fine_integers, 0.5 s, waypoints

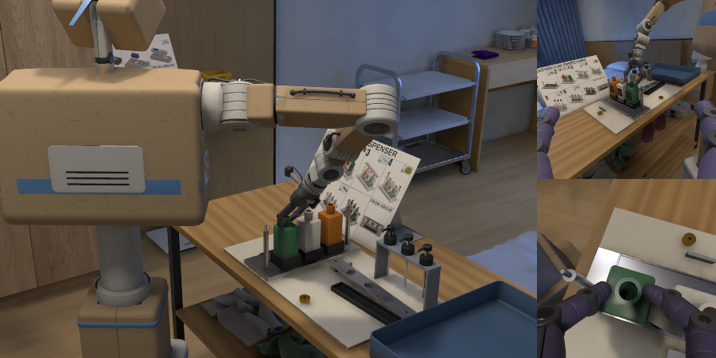R 279 -386 977, 37 43 -82, 76 -65 0, 29, tips 0 -23 146, 0 23 146. L 364 152 1161, -13 -99 -7, -99 14 -7, 126, tips 0 75 146, 0 -74 147. Base. Camera -1429 -368 1784, 93 2 -37, 2 -100 0
27894,-38645,97666,-25299,-11584,-7932,2867,0,-2265,14560,0,2262,14621,36405,15175,116113,11204,-13711,11258,12610,0,7456,14601,0,-7409,14653,0,0,0

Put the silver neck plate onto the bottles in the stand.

27403,-39281,99251,-25536,-11427,-7815,4725,0,-3323,14560,0,3258,14629,36442,15157,116104,11186,-13691,11269,12610,0,7458,14600,0,-7410,14652,7,13,2
